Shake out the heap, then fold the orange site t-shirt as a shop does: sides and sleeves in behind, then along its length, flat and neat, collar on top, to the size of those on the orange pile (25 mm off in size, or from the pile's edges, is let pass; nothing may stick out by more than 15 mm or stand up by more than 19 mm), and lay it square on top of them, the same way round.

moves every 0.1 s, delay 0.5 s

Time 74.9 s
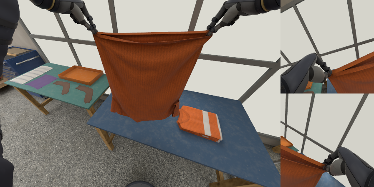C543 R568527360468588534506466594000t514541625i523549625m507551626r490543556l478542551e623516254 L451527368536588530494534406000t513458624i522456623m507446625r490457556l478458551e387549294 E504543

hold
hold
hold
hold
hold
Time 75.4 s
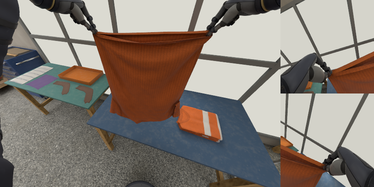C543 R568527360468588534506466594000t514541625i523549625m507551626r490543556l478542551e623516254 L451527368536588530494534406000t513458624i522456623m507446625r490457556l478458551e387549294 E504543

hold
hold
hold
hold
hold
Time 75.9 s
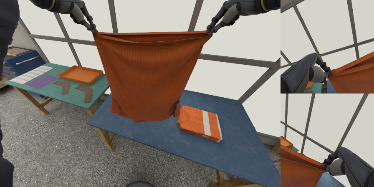C543 R568527360468588534506466594000t514541625i523549625m507551626r490543556l478542551e623516254 L451527368536588530494534406000t513458624i522456623m507446625r490457556l478458551e387549294 E504543

hold
hold
hold
hold
hold
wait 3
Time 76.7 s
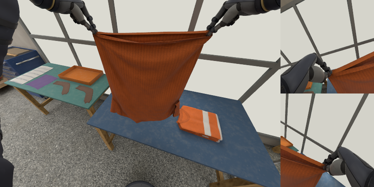C543 R568527360468588534506466594000t514541625i523549625m507551626r490543556l478542551e623516254 L451527368536588530494534406000t513458624i522456623m507446625r490457556l478458551e387549294 E504543

hold
hold
hold
B500500501
B500500505
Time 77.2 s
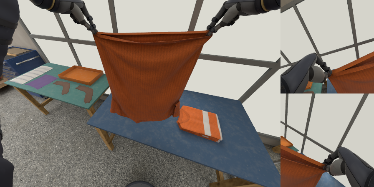C543 R568527360468588534506466594000t514541625i523549625m507551626r490543556l478542551e623516254 L451527368536588530494534406000t513458624i522456623m507446625r490457556l478458551e387549294 E504543

B500500511
B500500518
B500500524
B500500530
R498499500 L498499499 B500500535
L498499499 B500500540
B500500546
L499500499 B500500551
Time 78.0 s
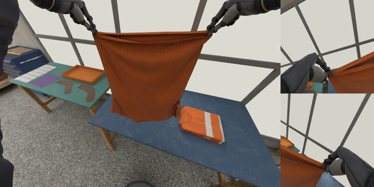C543 R568527360468588534506466594000t514541625i523549625m507551626r490543556l478542551e622516256 L451527368536589530494534406000t513458624i522456623m507446625r490457556l478458551e386549293 E504543

B500500556
L498500499 B500500560
R498500499500499500500 B500500564
B500500568
R499499499 B500500572
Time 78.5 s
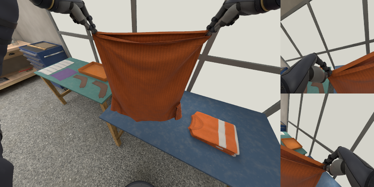C543 R567527360468588534506466594000t514541625i523549625m507551626r490543556l478542551e622516257 L451527368536588530494534406000t513458624i522456623m507446625r490457556l478458551e385549292 E504543

L499499499 B500500575
B500500578
B500500580
B500500583
B500500584
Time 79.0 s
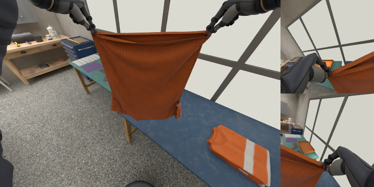C543 R567527360467588534506466594000t514541625i523549625m507551626r490543556l478542551e621516258 L451527367536588530494534406000t513458624i522456623m507446625r490457556l478458551e384549290 E504543

B500500585
R500499499 B500500586
B500500586
B500500586
B500500585
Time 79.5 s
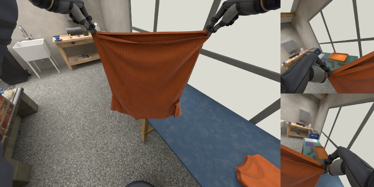C543 R567527360467588534506466594000t514542625i523549625m507552626r490543556l478542551e621516258 L451527367536588530494534406000t513458624i522456623m507446625r490457556l478458551e384549290 E504543

B500500584
B500500583
B500500581
B500500578
B500500575
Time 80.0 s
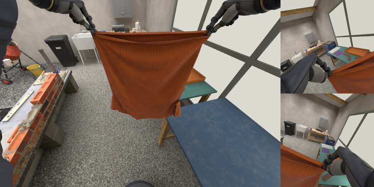C543 R567527360467588534506466594000t513542625i523549625m507552626r490543556l478542551e621516259 L451527367536588530494534406000t513458624i522456623m507446625r490457556l478458551e384549290 E504543

B500500572
B500500569
B500500564
B500500560
B500500555
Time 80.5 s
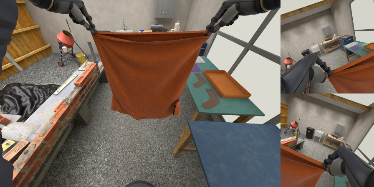C543 R567527360468588534506466594000t513542625i523548625m507552626r490543556l478542551e621516258 L451527367536588530494534406000t513458624i522456623m507446625r490457556l478458551e384549290 E504543

B500500551
R502500499 B500500546
B500500541
L502500500 B500500535
B500500529
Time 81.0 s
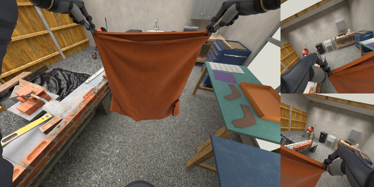C543 R567527360468588534506466594000t513542625i523548625m507552626r490543556l478542551e622516257 L451527367536588530494534406000t512457624i522456623m507446625r490457556l478458551e385549291 E504543

B500500523
L501499499 B500500517
R502499498 L502499499 B500500511
hold
B496500501
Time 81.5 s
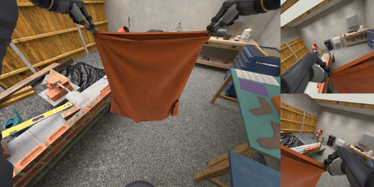C543 R567527360468588534506466594000t513542625i523548625m507552626r490543556l478542551e623516256 L451527368536588530494534406000t512457624i522456623m507446625r490457556l478458551e386549293 E504543

B489500500
B479500500
B470500500
B461500500
B453500501
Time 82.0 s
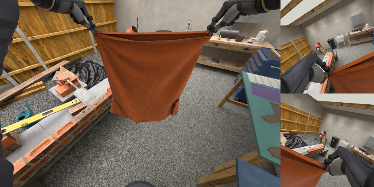C543 R568527360468588534506466594000t513542625i523548625m507552626r490543556l478542551e623517254 L451527368536588530494534406000t512457624i522456623m507446625r490457556l478458551e387549294 E504543

R500498495 B446500501
B441500501
B437500501
B433500502
L499499498 B431500502
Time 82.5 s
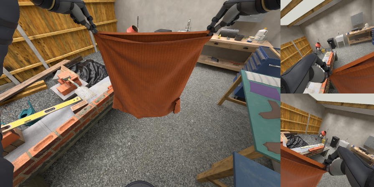C543 R568527360467588534506466594000t513542625i523548625m507552626r490543556l478542551e623517251 L452527368536589529494534406000t512457624i522456623m507446625r490457556l478458551e387549290 E504543

B431500502
B432500502
B433500501
B437500501
B442500501
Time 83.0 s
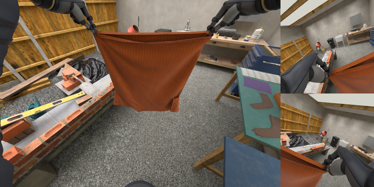C543 R568527360467588534506466594000t513542625i523548625m507553626r490543556l478542551e622517250 L451527368536589530494534406000t512457624i522456623m507446626r490457556l478458551e386549290 E504543

B448500501
B455500501
B463500501
B472500501
B481500500
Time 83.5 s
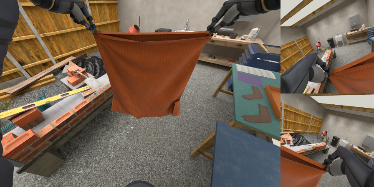C543 R568527360468588534506466594000t513542625i523548625m507553626r490543556l478542551e623517252 L451527368536588530494534406000t512457624i522456623m507446626r490457556l478458551e387549292 E504543

B490500500
B497500496
B500500486
B501500472
R503500499500501500500 L502499500 B500500459
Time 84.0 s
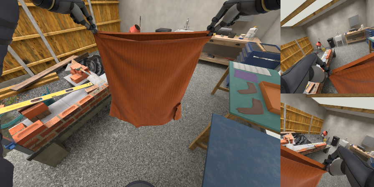C543 R568527360468588534506465594000t513542625i523548625m507553626r490543556l478542551e623517255 L451527368536588530494534406000t512457624i522456623m507446625r490457556l478458551e387550295 E504543

L504498498 B500500447
L505498497 B500500438
R503499497 B500500431
B500500427
R500499500 B500500425
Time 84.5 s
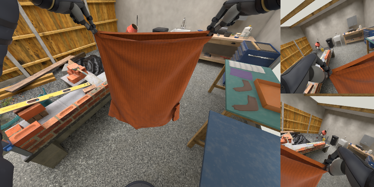C543 R568527360468588534506466594000t513542625i523548625m507552626r490543556l478542551e624517254 L451527368536588530494534406000t512457624i522456623m507446625r490457556l478458551e388549293 E504543

B500500425
B500500428
B500500434
B500500442
B500500452
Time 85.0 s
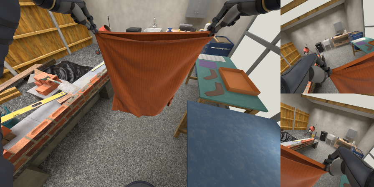C543 R568527359468588534506466594000t513542625i523548625m507552626r490543556l478542551e623517254 L452527368536589530494534406000t512457624i522456623m507446626r490457556l478458551e387549294 E504543

R497499500 B500500463
B500500476
L496500499 B500500490
R497500500 L496500499
hold
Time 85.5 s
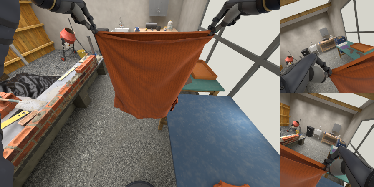C543 R568527359468588534506466594000t514542625i523548625m507552626r490543556l478542551e623517252 L452527368536589530494534406000t513457624i522456623m507446626r490457556l478458551e388549296 E504543

hold
hold
hold
hold
hold
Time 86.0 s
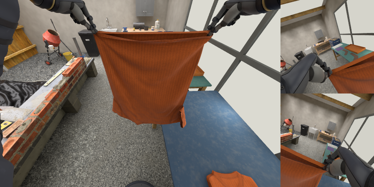C543 R568527360468588534506466594000t514542625i523549625m507552626r490543556l478542551e623517254 L451527368536588530494534406000t513457624i522456623m507446626r490457556l478458551e387549294 E504543

hold
hold
hold
hold
hold
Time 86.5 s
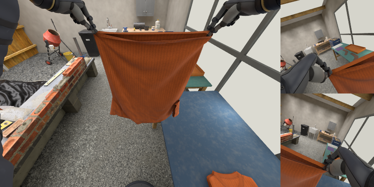C543 R568527360468588534506466594000t514542625i523549625m507552626r490543556l478542551e623517254 L451527368536588530494534406000t513457624i522456623m507446626r490457556l478458551e387549294 E504543

hold
hold
hold
hold
hold
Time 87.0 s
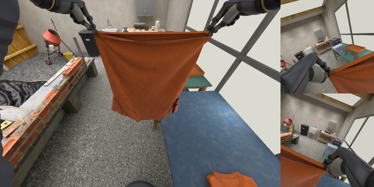C543 R568527360468588534506466594000t514542625i523549625m507552626r490543556l478542551e623517254 L451527368536588530494534406000t513457624i522456623m507446626r490457556l478458551e387549294 E504543

hold
hold
hold
hold
hold
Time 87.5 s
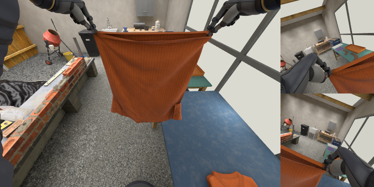C543 R568527360468588534506466594000t514542625i523549625m507552626r490543556l478542551e623517254 L451527368536588530494534406000t513457624i522456623m507446626r490457556l478458551e387549294 E504543

hold
hold
hold
hold
hold
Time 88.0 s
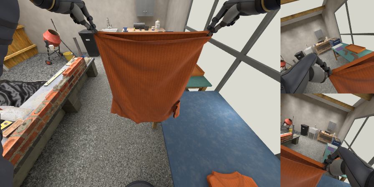C543 R568527360468588534506466594000t514542625i523549625m507552626r490543556l478542551e623517254 L451527368536588530494534406000t513457624i522456623m507446626r490457556l478458551e387549294 E504543

hold
hold
hold
hold
hold
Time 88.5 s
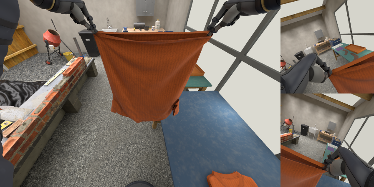C543 R568527360468588534506466594000t514542625i523549625m507552626r490543556l478542551e623517254 L451527368536588530494534406000t513457624i522456623m507446626r490457556l478458551e387549294 E504543

hold
hold
hold
hold
hold
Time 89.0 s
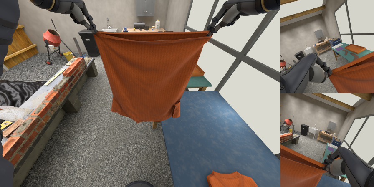C543 R568527360468588534506466594000t514542625i523549625m507552626r490543556l478542551e623517254 L451527368536588530494534406000t513457624i522456623m507446626r490457556l478458551e387549294 E504543

hold
hold
hold
hold
hold
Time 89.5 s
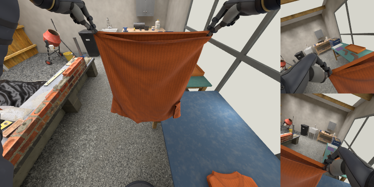C543 R568527360468588534506466594000t514542625i523549625m507552626r490543556l478542551e623517254 L451527368536588530494534406000t513457624i522456623m507446626r490457556l478458551e387549294 E504543

hold
hold
hold
hold
hold
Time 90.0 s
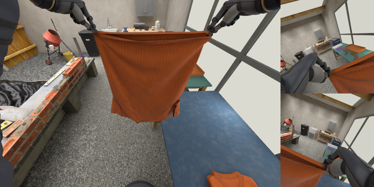C543 R568527360468588534506466594000t514542625i523549625m507552626r490543556l478542551e623517254 L451527368536588530494534406000t513457624i522456623m507446626r490457556l478458551e387549294 E504543

hold
hold
hold
hold
hold
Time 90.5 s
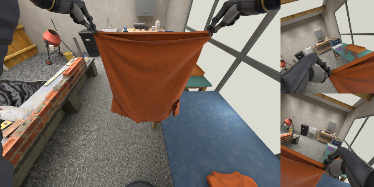C543 R568527360468588534506466594000t514542625i523549625m507552626r490543556l478542551e623517254 L451527368536588530494534406000t513457624i522456623m507446626r490457556l478458551e387549294 E504543

hold
hold
hold
hold
hold
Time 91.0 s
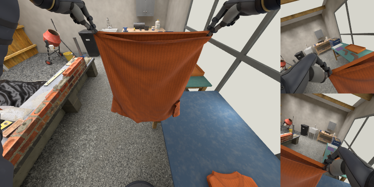C543 R568527360468588534506466594000t514542625i523549625m507552626r490543556l478542551e623517254 L451527368536588530494534406000t513457624i522456623m507446626r490457556l478458551e387549294 E504543

hold
hold
hold
hold
hold
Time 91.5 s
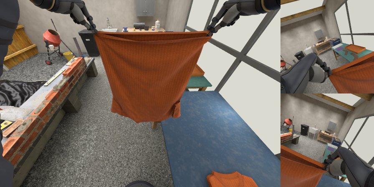C543 R568527360468588534506466594000t514542625i523549625m507552626r490543556l478542551e623517254 L451527368536588530494534406000t513457624i522456623m507446626r490457556l478458551e387549294 E504543

R507500496500501499500 L507500496
R515500493500501498500 L515500492500501499500
R525500489500502498500 L525500487500502499500
R533500486500503497500e514518487 L533500483499502499500
R536501484500503496500 L536501481499502499500
R536502484500503496500 L536501482499502498500
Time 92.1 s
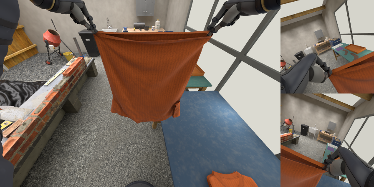C543 R570527359469589534507466594000t514542625i523549625m507552626r490543556l478542551e624517254 L454527367536588530494534406000t513457624i522456623m507446626r490457556l478458551e387549294 E504543

R534501485500503497500 L534500483499502498500
R532501485500503496500 L532501483499502498500
R532500485500502496500 L532501482499503498500
R533500485500502496500 L533501482e514493509
R534501485500503496500 L534501482500502499500e516491509
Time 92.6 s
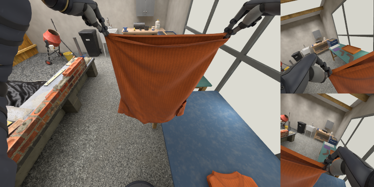C543 R585528352476590536509465593000t514542625i523549625m507552626r490543556l478542551e630525247 L469528359539588527491533406000t513457624i522456623m507446626r490457556l478458551e392548299 E504543

R534501485500503496500 L535501483499502498500
R534501485500503496500 L535501482499503498500
R533501485500503496500 L534501483
R533501485500503496500e505518493 L533502483499502498500
R533501485500503496500 L532502482499502498500
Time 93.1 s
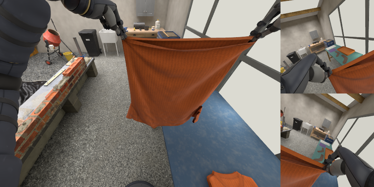C543 R604529344484591537511464593000t514542625i523549625m507552626r490543556l478542551e635534239 L488529350543587525489533406000t512457624i522456623m507446626r490457556l478458551e401545304 E504543

R533502484499503496500 L532501481499502498500
R532501484500503496500 L533501481499503498500
R533502484500504496500 L533502480
R533502484499504496500 L532503480500502499500
R532502483499503497500 L532503480499502499500e526490504
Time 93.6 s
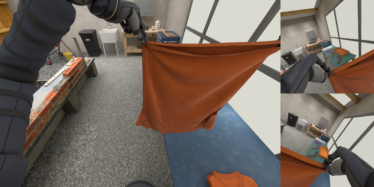C543 R624530336493592538514463592000t514542625i523549625m507552626r490543556l478542551e638543234 L508530339547586522486531406000t512457624i522456623m507446626r490457556l478458551e413542310 E504543

R531502483499503497500 L532503480499502499500e527490503
R531503483499504496500 L532503480499502498500e528492502
R531503483499504496500 L531503479
R531503483499504497500 L531503479499501499500
R530503483499504497500 L531503479498502499500
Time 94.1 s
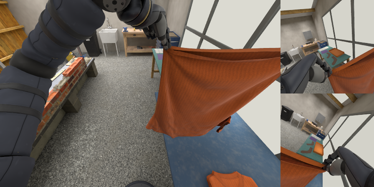C543 R641531328501593538517463591000t514542625i523549625m507552626r490543556l478542551e639550229 L524531330550585518483530406000t512457624i522456623m507446626r490457556l478458551e427538314 E504543

R531504483499504496500 L531504479
R531504483499503496500 L531504479499501498500
R530503483499504496500 L531504478499502498500
R530504483499504496500 L531504478499502499500e525487493
R530504483499504496500 L530504478499502499500e520476488
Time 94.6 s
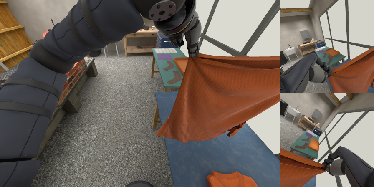C543 R658533319509593536521463591000t514542625i523549625m507552626r490543556l478542551e639554226 L542533318552584515481529406000t512457623i522456623m507446626r490457556l478458551e443533314 E504543

R530503482500504496500 L530503478499502498500e518471484
R530503482500504496500 L530503478e518471482
R529503483499504497500 L529503479499501499500e519472480
R524503487499503497500 L524503483499501499500e515477482
R517502491499502498500 L517502488499501499500e510483486
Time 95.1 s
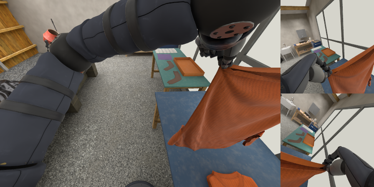C543 R677536309518593533525463589000t514542625i523549625m507552626r490543556l478542551e639558224 L561536306555583512479527406000t512457623i522457623m507446626r490457556l478458551e458527311 E504543

R508500496 L508501494e505490492
hold
R497498501500500499500
R498499500
hold
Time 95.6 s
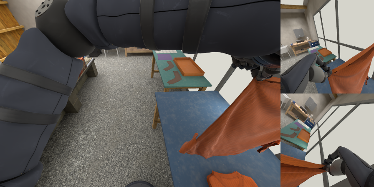C543 R690537302524592531528463588000t514542625i523549625m507552626r490543556l478542551e639559223 L574537297556582510477526406000t512457623i522457623m507446626r490457556l478458551e467514302 E504543

hold
hold
L500499500
hold
hold
